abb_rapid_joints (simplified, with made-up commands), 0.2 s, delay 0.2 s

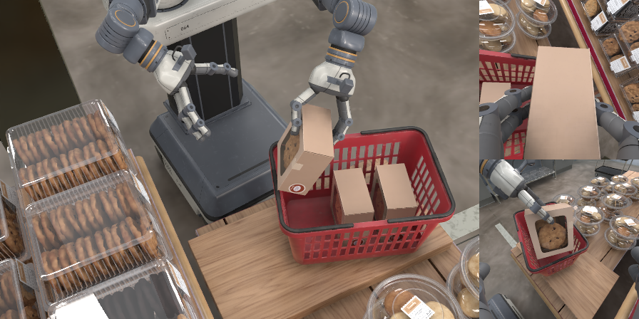R joints 32 102 34 51 -84 20, 575 -278 469, 60 53 -60, 66 -75 0, 126, tips 0 -92 134, 12 91 135, -12 91 135. L joints -16 96 171 30 -68 76, 692 -128 396, 30 -57 -76, -50 -78 38, 61, tips 0 42 146, 12 -36 147, -12 -36 147. Torso joints 577. Camera 1309 -607 1256, -58 28 -77, 51 86 -7
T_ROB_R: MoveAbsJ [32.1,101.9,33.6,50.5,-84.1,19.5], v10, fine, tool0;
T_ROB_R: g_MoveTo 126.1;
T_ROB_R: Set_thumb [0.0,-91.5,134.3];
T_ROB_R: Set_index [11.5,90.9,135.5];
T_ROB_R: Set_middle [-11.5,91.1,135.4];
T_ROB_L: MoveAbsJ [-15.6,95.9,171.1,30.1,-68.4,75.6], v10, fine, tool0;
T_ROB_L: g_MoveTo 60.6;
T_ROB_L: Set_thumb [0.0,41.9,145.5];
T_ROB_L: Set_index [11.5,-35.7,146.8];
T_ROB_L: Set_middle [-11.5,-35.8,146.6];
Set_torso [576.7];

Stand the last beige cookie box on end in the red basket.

T_ROB_R: Set_thumb [0.0,-91.7,134.1];
T_ROB_R: Set_index [11.5,91.4,135.3];
T_ROB_R: Set_middle [-11.5,90.5,135.0];
T_ROB_L: MoveAbsJ [-22.3,96.9,153.3,9.1,-61.3,84.7], v500, fine, tool0;
T_ROB_L: g_MoveTo 45.9;
T_ROB_L: Set_thumb [0.0,25.1,143.3];
T_ROB_L: Set_index [11.5,-20.7,144.3];
T_ROB_L: Set_middle [-11.5,-20.8,144.2];
